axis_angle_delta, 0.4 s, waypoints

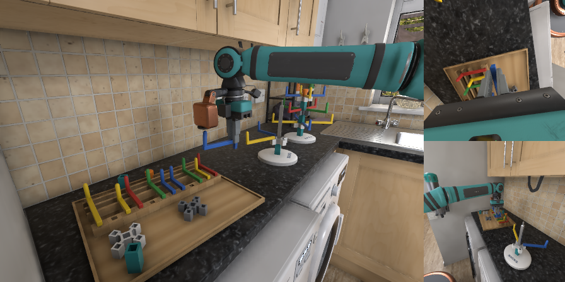R 640 364 170, 1 -4 -100, -98 -22 0, 11. Base. Camera 132 698 363, 85 -43 -31, -46 -89 -2

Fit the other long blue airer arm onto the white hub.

position: 0.8 -14.1 0.8; rotation: -0.02 -0.02 1.00 29.7; gripper: 0.0
base: 0.0 0.0 0.0
